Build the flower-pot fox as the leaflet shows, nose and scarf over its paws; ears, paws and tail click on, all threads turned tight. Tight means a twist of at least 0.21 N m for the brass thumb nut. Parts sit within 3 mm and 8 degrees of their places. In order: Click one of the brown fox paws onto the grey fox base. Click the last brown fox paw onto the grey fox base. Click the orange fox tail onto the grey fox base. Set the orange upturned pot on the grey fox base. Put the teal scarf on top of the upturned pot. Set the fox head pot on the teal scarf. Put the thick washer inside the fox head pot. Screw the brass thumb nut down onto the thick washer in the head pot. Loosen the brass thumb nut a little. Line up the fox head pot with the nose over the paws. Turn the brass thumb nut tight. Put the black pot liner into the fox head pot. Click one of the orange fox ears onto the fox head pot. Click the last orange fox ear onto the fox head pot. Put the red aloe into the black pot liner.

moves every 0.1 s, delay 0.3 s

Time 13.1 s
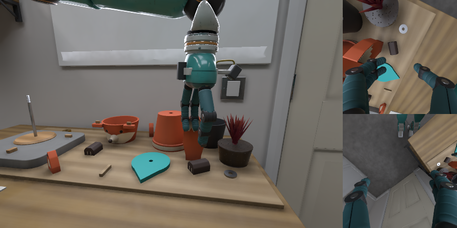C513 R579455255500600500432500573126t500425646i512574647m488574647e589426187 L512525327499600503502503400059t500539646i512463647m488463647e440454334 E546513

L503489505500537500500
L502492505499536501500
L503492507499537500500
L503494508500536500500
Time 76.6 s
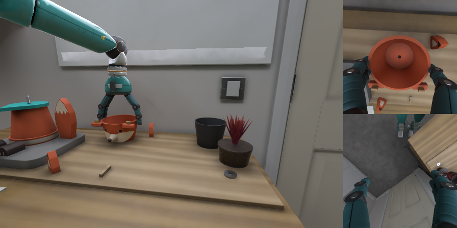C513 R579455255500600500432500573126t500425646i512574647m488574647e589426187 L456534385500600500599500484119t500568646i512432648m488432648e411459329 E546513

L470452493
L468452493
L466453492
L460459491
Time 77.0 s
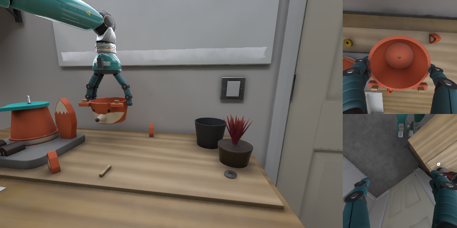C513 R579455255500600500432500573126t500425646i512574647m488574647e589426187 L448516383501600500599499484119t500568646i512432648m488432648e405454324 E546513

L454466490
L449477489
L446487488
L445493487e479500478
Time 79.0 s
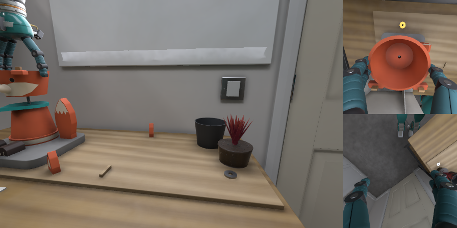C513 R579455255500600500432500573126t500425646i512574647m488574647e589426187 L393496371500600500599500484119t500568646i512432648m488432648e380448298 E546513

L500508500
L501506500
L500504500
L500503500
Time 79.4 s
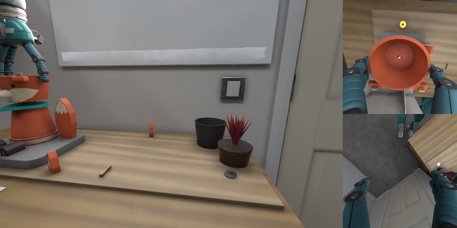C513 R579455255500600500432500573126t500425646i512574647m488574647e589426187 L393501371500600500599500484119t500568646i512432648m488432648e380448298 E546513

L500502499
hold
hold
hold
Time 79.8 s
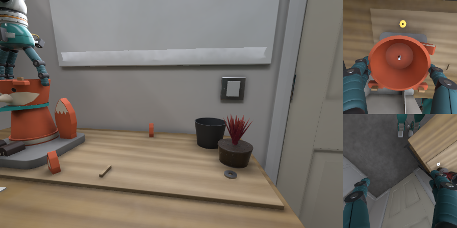C513 R579455255500600500432500573126t500425646i512574647m488574647e589426187 L393503371500600500599500483119t500568646i512432648m488432648e380448298 E546513

L500501500t500492502i500506502m500507502
Lt500499500i500500501m500500501
Lt500502500i500499500m500499500
Lt500503500i500499500m500498500
Lm500499500
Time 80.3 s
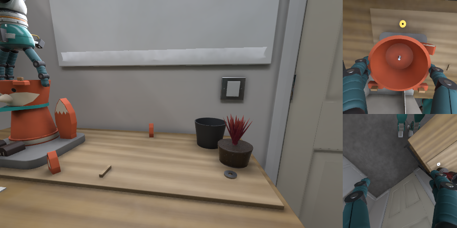C513 R579455255500600500432500573126t500425646i512574647m488574647e589426187 L393503371500600500599500484123t500569646i512429648m488430647e380448298 E546513

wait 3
Li500501501
hold
hold
L500488500
L501476500500499500500
L504475499500498500500t500502500m500499500e501501503
L510479497500495500500t500498499i500501498m500503499
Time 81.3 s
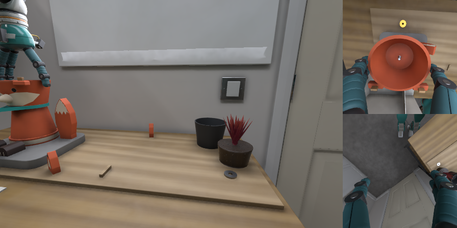C513 R579455255500600500432500573126t500425646i512574647m488574647e589426187 L393501371500600500599500484126t500572646i512429648m488429647e380448298 E546513

L522484494499489500500t500489499i500508498m500511499
L534489491499483500500i500508498
L545496489499479500500t500490500i500509499m500511500
L550502486499476500500t500493500i500511500m500512500
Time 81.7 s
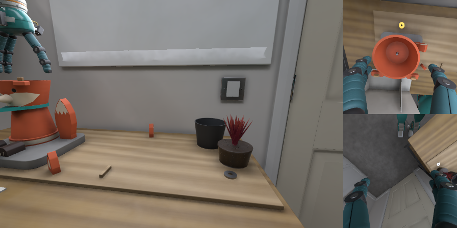C513 R579455255500600500432500573126t500425646i512574647m488574647e589426187 L398492370500600500600500492119t500569646i512433648m488433647e380448299 E546513

L555505485499474500500t500494500i500512500m500512500
L557506485500473500500t500494500i500512500m500511500
L556508485500473499500t500494500i500511500m500512500
L554509485499474499500t500493500i500512500m500512500
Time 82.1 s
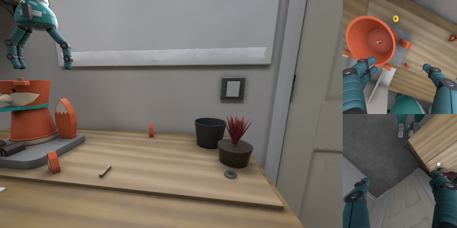C513 R579455255500600500432500573126t500425646i512574647m488574647e589426187 L416491364500600499598501522097t500558646i512444647m488446647e381447300 E546513

L552509486499475499500t500492500i500512500m500512500
L552510486499475499500t500491500i500512500m500512500
L555511485500473498500t500491500i500512500m500512500
L557511484500472499500t500491500i500511500m500506500
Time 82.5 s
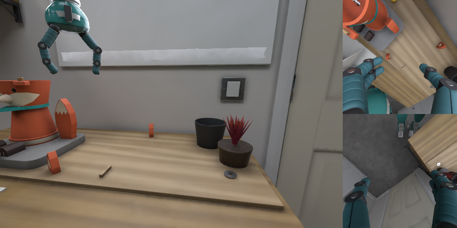C513 R579455255500600500432500573126t500425646i512574647m488574647e589426187 L442495357500600498579501561072t500550646i512459647m488461647e388447308 E546513

L555510485499473499500t500490500i500505500m500505500
L553510486499474499500t500488500i500505500m500504500
L552510486500475499500t500488500e531504521
L552510485500475499500t500497499i500506499m500505499e535502521
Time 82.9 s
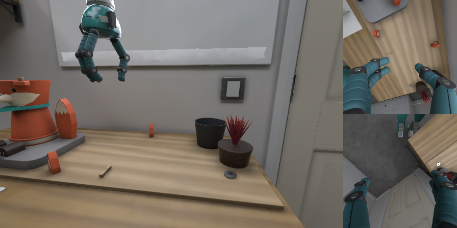C513 R579455255500600500432500573126t500425646i512574647m488574647e589426187 L467500350502600498549501587051t500539646i512471647m488471647e399449318 E546513

L555509484500473498500t500497500i500501500m500501500
L556511484500472498500t500498500
L555510485501473499500
L553510486501474499500t500498500
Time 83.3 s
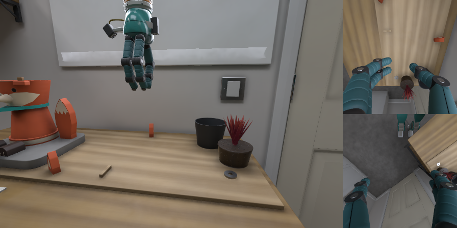C513 R579455255500600500432500573126t500425646i512574647m488574647e590426187 L490504343504600499512500599038t500530645i512476646m488475646e415451328 E546513

L553511485500475499500
L551511485500475499500e549503506
L548515486501476499500e546503503
L543520487501477499500
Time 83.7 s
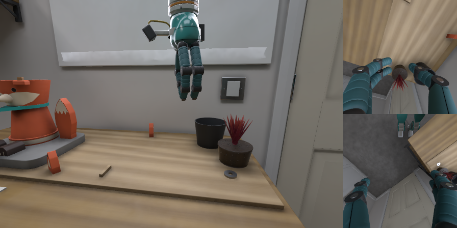C513 R579455255500600500432500573126t500425646i512574647m488574647e589426187 L510508337505600501478500598036t500528646i512474647m488475647e430453333 E546513

L531528491500484499500
L519532495500491499500
L508538498500496499500
L502539499
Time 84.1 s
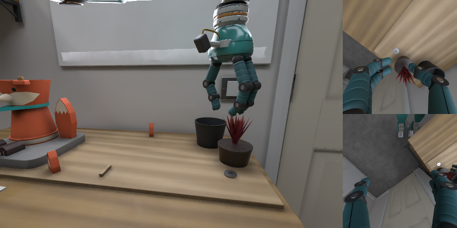C513 R579455255500600500432500573126t500425646i512574647m488574647e590426187 L530515331505600503446500584036t500527646i512474647m488475647e451455335 E546513

L499532500
L499522500
L500511500
hold
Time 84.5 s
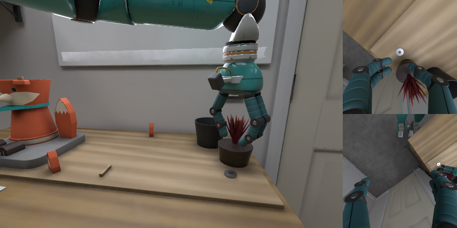C513 R579455255500600500432500573126t500425646i512574647m488574647e590426187 L534532330505600504442500581036t500527646i512474647m488475647e457464335 E546513

hold
hold
L499511500
L499521499501500500500
L499527498
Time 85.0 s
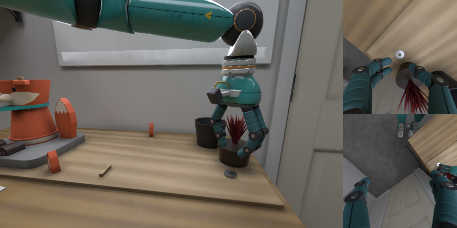C513 R579455255500600500432500573126t500425646i512574647m488574647e590426187 L534535330505600504442500581036t500527646i512474647m488475647e457466336 E546513

L500526499t500497500i500503500m500502500
L499521499t500496499i500503499m500503499
L499513500t500497500i500502500m500502500
L500505500t500497499i500503499m500503499
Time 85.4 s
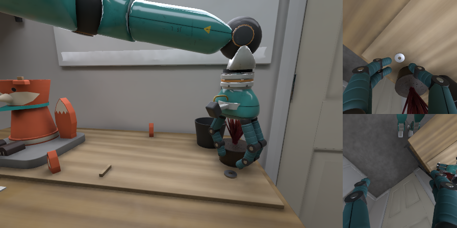C513 R579455255500600500432500573126t500425646i512574647m488574647e590426187 L533544329505600504442500581036t500527646i512474647m488475647e458471336 E546513

Lt500501500i500499500m500499500
Lt500500501i500500501m500500501
Lt500496501i500504501m500504501
Lt500496500
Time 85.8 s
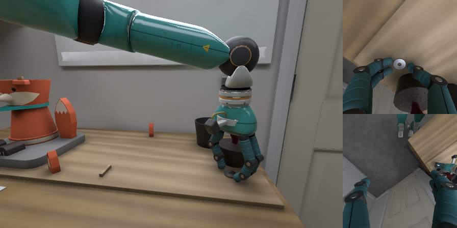C513 R579455255500600500432500573126t500425646i512574647m488574647e590426187 L533549330505600504442500581030t500524645i512477646m488477646e458472336 E546513

Lt500494500i500506500m500506500
Lt500494500i500506500m500506500
Li500506500m500506500
Lt500494500i500506500m500506500
L500501500t500494499i500507499m500506499
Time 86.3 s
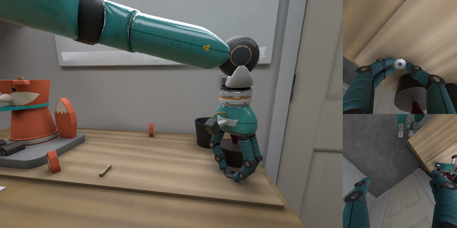C513 R579455255500600500432500573126t500425646i512574647m488574647e590426187 L533549329506600504442500581023t500520646i512480647m488481647e458472336 E546513

Lt500494499i500507499m500506499
Lt500494500i500501500m500503500
Lt500499499i500502499m500502499
Lt500495498i500505498m500504498
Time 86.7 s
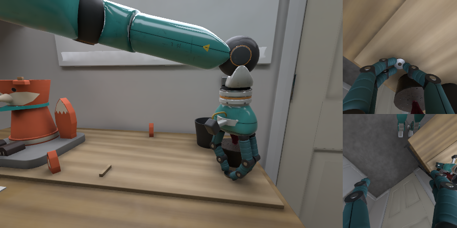C513 R579455255500600500432500573126t500425646i512574647m488574647e590426187 L533549330506600504442500581010t500514646i512486647m488487647e458472336 E546513

Lt500492496i500508497m500507497
Lt500490496i500509497m500508497
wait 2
L500489500
L499477500e496485499
L498467501e494480499
L495465502e491481499
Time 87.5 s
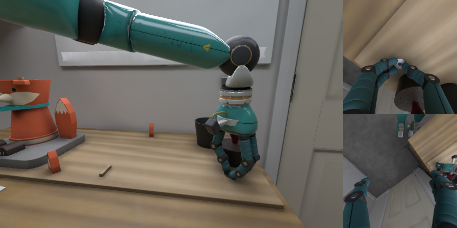C513 R579455255500600500432500573126t500425646i512574647m488574647e590426187 L533548329505600504442500581008t500512646i512487647m488488647e458472336 E546513

L486466504e483483501
L475466508e472481500
L461473512
L452477515499500500500
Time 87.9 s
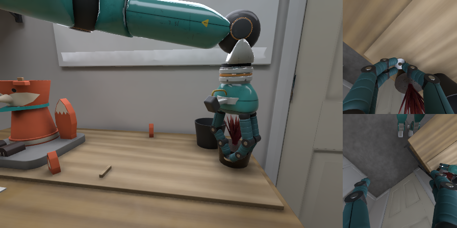C513 R579455255500600500432500573126t500425646i512574647m488574647e589426187 L531535330506600505442500581008t500513646i512487647m488488647e453464336 E546513

L446484516
L445484517499500501500
L445484517499500502500
L445484517
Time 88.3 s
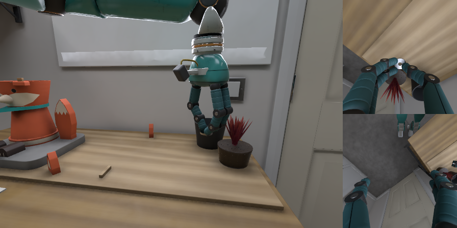C513 R579455255500600500432500573126t500425646i512574647m488574647e589427187 L514524336506600504442500581008t500513646i512487647m488488647e433458334 E546513

L445484517
L445484517499500501500
L445483516
L444483517499500502500
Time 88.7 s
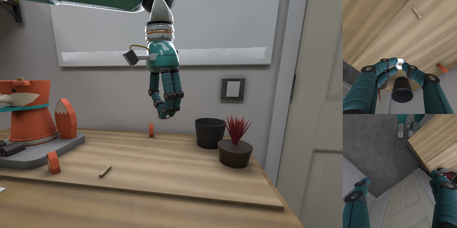C513 R579455255500600500432500573126t500425646i512574647m488574647e589426187 L489517343505600503442500581008t500513646i512487647m488488647e411453327 E546513

L445484517
L445484516
L445484516
L445484517500499501500e480499478
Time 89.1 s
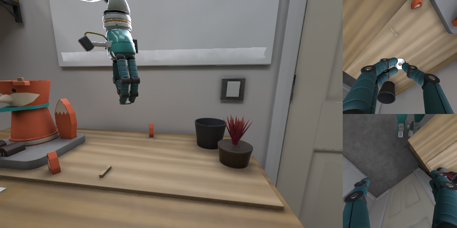C513 R579455255500600500432500573126t500425646i512574647m488574647e589426187 L465510351503600502442500581008t500513646i512487647m488488647e395449316 E546513

L445483517499499502500
L445484516
L445484516
L445485516
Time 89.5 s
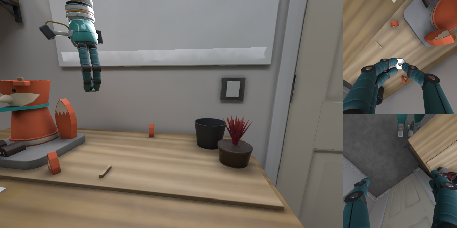C513 R579455255500600500432500573126t500425646i512574647m488574647e590427187 L442502358503600502441500581008t500513646i512487647m488488647e385448305 E546513

L444488517500500501500
L445493516499500502500e497502497
L451501515
L458508513
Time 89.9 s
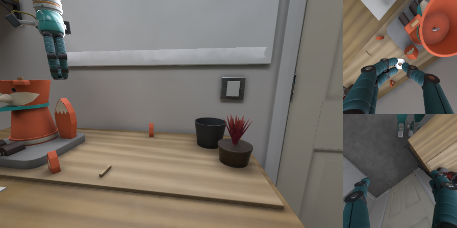C513 R579455255500600500432500573126t500425646i512574647m488574647e590426187 L417495366502600501441501581008t500513646i512487647m488488647e382446300 E546513

L470515509
L483518505
L493518503
L498515501500500501500
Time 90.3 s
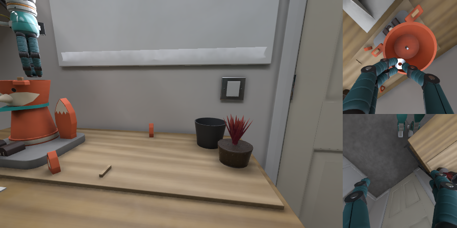C513 R579455255500600500432500573126t500425646i512574647m488574647e589426187 L399496372501600500441501581008t500513646i512487647m488488647e381447300 E546513

L501509500
hold
hold
hold
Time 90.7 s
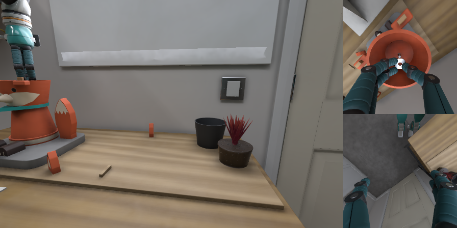C513 R579455255500600500432500573126t500425646i512574647m488574647e589426187 L394504373501600500441501581008t500513646i512487647m488488647e381447300 E546513

L498503498
L496507496
L496508496
L497507498
L498505499
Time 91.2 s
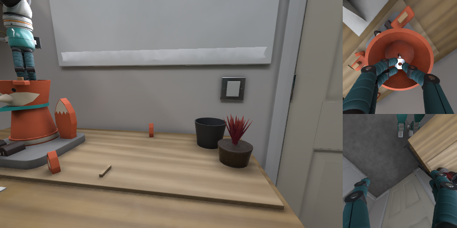C513 R579455255500600500432500573126t500425646i512574647m488574647e589426187 L394505373500600500441500581008t500513646i512487647m488488647e381447300 E546513

L499504500
L500504500
L501504500
L501506500
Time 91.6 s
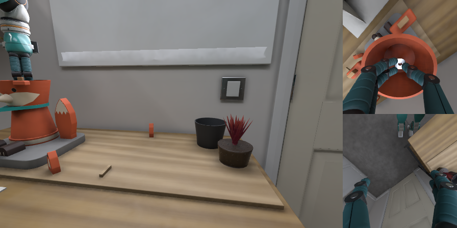C513 R579455255500600500432500573126t500425646i512574647m488574647e589426187 L393508372500600500441500581008t500513646i512487647m488488647e380447298 E546513

L500507500
L500507500
L500507500
hold
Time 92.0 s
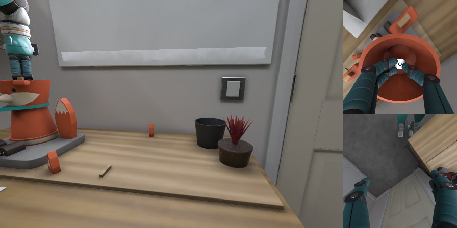C513 R579455255500600500432500573126t500425646i512574647m488574647e589426187 L393510372500600500441500581008t500513646i512487647m488488647e380447299 E546513

L500501500
hold
hold
Lt500491496i500507497m500507497
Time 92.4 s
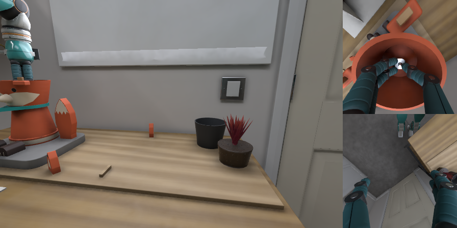C513 R579455255500600500432500573126t500425646i512574647m488574647e589426187 L393513372500600500441500581008t500513646i512487647m488488647e380447299 E546513

L500499500t500497498i500503498m500502498
Lt500503499i500498499m500497499
L500498500t500505500i500496500m500495500
Lt500505500i500495500m500494500
Li500497501m500497501
Li500499500
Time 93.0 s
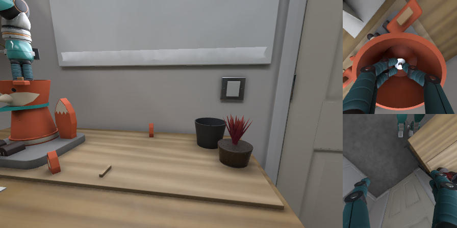C513 R579455255500600500432500573126t500425646i512574647m488574647e589426187 L393512372500600500441500581011t500515645i512486646m488487646e380447299 E546513

hold
L500498500
L500488500t500501501e498503499
L500476501t500505501i500496500m500496500
L501470502t500511500i500488500m500489500
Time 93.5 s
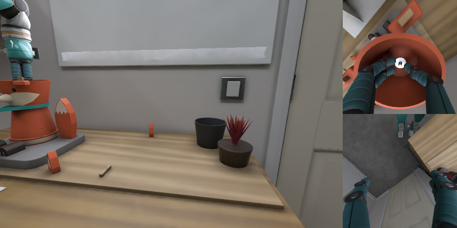C513 R579455255500600500432500573126t500425646i512574647m488574647e589426187 L393512372500600500441500581017t500518645i512484647m488483647e380447299 E546513

L502471505500498500500
L503476512500486500500
L504481518500473500500
L505488522500466500500i500499500
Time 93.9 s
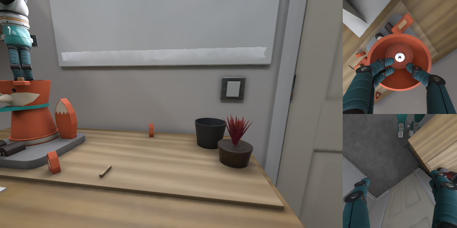C513 R579455255500600500432500573126t500425646i512574647m488574647e589426187 L393500373500600500440500580034t500526646i512475647m488476647e381447300 E546513

L505493524500464501500
L506498525500463501500
L506503526500464500500
L506507525500464500500
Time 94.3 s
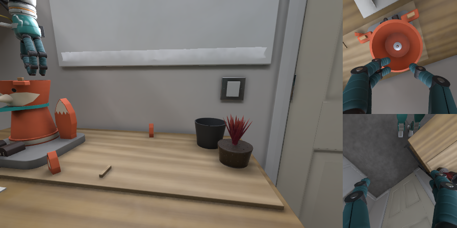C513 R579455255500600500432500573126t500425646i512574647m488574647e589426187 L395494380501600500414500551039t500529645i512472647m488473647e386448306 E546513

L506509524501464501500
L505513522501464501500
L504517520501464501500
L503522515500467501500
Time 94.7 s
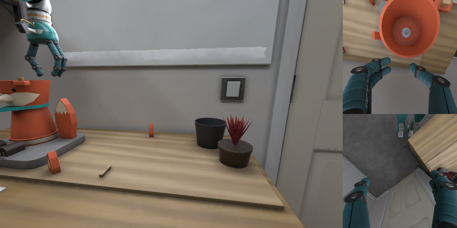C513 R579455255500600500432500573126t500425646i512574647m488574647e589426187 L397496391501600499400501498040t500529645i512472647m488473647e396451317 E546513

L502526511500473500500
L501536507501484500500
L500545504
L499549502
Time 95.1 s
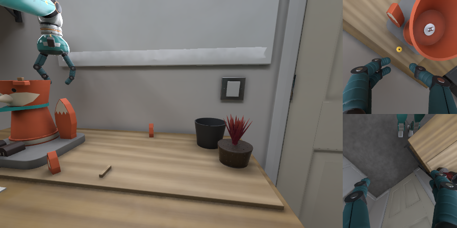C513 R579455255500600500432500573126t500425646i512574647m488574647e589426187 L399504399500600500414500449040t500529645i512472647m488473647e406456325 E546513

L500547501500500500500e498512501
L500538500e500509502
L500526500e500507500
L500512500e500503500
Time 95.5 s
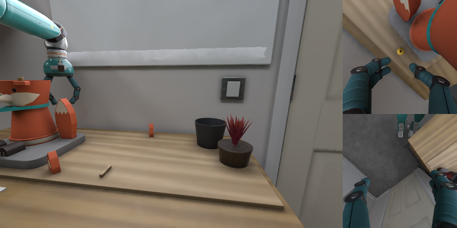C513 R579455255500600500432500573126t500425646i512574647m488574647e589426187 L400523401500600500419500442040t500529645i512472647m488473647e406462326 E546513

L500504500
hold
hold
L500508499
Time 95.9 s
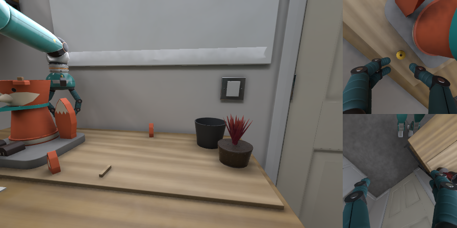C513 R579455255500600500432500573126t500425646i512574647m488574647e589426187 L400533401500600500419500441040t500529645i512472647m488473647e406465327 E546513

L500516498
L500523497
L500525497
L500524498
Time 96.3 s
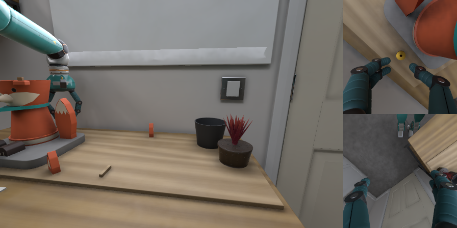C513 R579455255500600500432500573126t500425646i512574647m488574647e589426187 L399535400500600500419500442040t500529645i512472647m488473647e406465327 E546513

L500520499t500497500i500503500m500503500
L500515500m500503499
L500509500i500503500m500503500
L500504500t500497499i500503499m500503499
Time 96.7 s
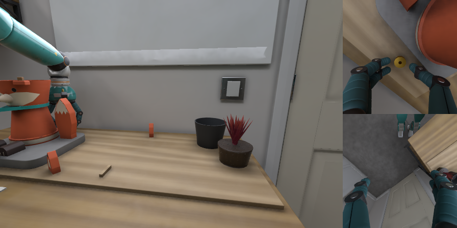C513 R579455255500600500432500573126t500425646i512574647m488574647e589426187 L400546399500600500419500441039t500529645i512472647m488473647e406469328 E546513

Lt500501500i500501500m500501500
L500500500t500500501
Lt500497500i500503500m500504500
Lt500496500i500505500
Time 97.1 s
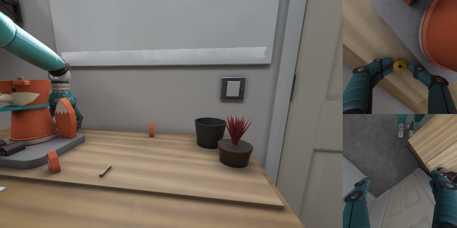C513 R579455255500600500432500573126t500425646i512574647m488574647e589426187 L400549399500600500419500441033t500526645i512476646m488476646e406471328 E546513

Lt500495500m500505500
Lt500495500i500505500m500504500
Lt500501500i500505500m500504500
Li500505500m500505500
Lt500496499i500501500m500501500
Lt500491498i500502499m500502499
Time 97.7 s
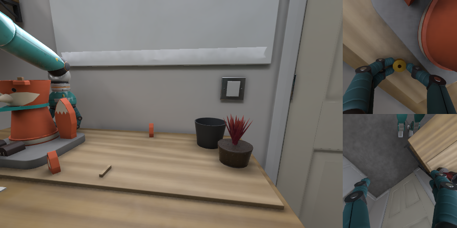C513 R579455255500600500432500573126t500425646i512574647m488574647e589426187 L399549399500600500419500441024t500522646i512480646m488481646e406471328 E546513

Lt500487496i500503498m500503498
Lt500490497i500505498m500505498
Li500507498m500507498
Li500508498m500508498
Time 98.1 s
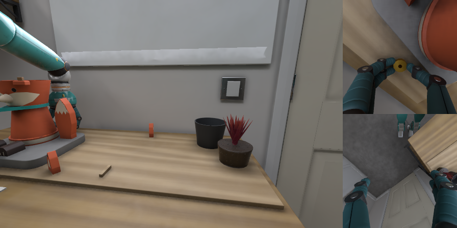C513 R579455255500600500432500573126t500425646i512574647m488574647e589426187 L399549399500600500419500441023t500522645i512482647m488482647e406471328 E546513

hold
hold
L500489502
L501475503
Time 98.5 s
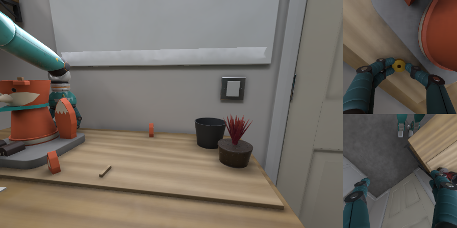C513 R579455255500600500432500573126t500425646i512574647m488574647e589426187 L399549399500600500419500441021t500520645i512481647m488482647e406471328 E546513

L501461504
L501451503
L500444502
L500442500500499500500
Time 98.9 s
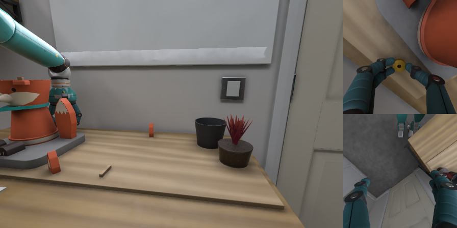C513 R579455255500600500432500573126t500425646i512574647m488574647e589426187 L400542400500600500419500442021t500520645i512481647m488482647e406467327 E546513

L500441498500495500500
L499442494500490500500
L496450486500486500500
L492459477500485500500
